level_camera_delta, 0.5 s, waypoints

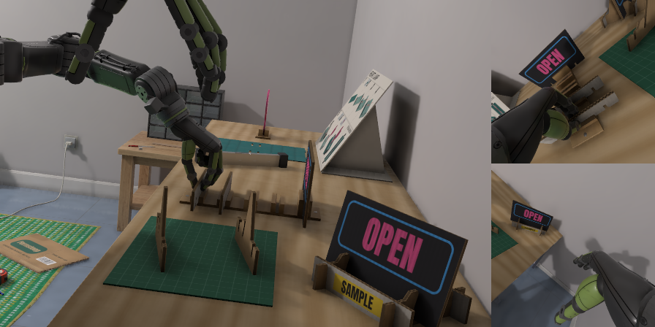R -85 66 585, 0 100 0, 100 0 6, 96, tips 15 -12 123, 21 106 124, 4 106 125, -13 107 122, -28 104 102. L -55 354 1316, 5 100 0, -100 5 7, 2, tips 15 -38 124, 24 -54 126, 6 -55 125, -10 -40 65, -21 -40 58. Base. Camera 392, 3 22 97, 99 -11 0

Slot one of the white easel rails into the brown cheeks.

R500500500 L502439476500515500498t501485495i498507497m499507497r500500495l501500496
